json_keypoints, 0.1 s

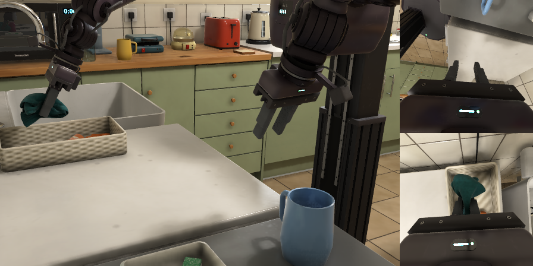R 743 -168 973, 47 0 -88, -1 -100 0, 13. L 406 295 1022, 5 -43 -90, 99 12 0, 37. Base. Camera 847 890 1258, -43 -85 -32, -90 44 2
{"right": {"points": [686.2, -167.5, 1078.8, 743.3, -151.5, 973.2, 743.0, -184.2, 973.1]}, "left": {"points": [399.9, 347.2, 1129.4, 434.6, 298.7, 1021.6, 378.2, 291.6, 1021.5]}, "base": [0.0, 0.0, 0.000]}

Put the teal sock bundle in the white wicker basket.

{"right": {"points": [698.2, -185.7, 1043.5, 758.1, -172.6, 939.3, 757.5, -200.7, 939.3]}, "left": {"points": [400.1, 347.3, 1129.3, 434.8, 298.7, 1021.4, 378.4, 291.7, 1021.4]}, "base": [0.0, -0.1, 0.000]}
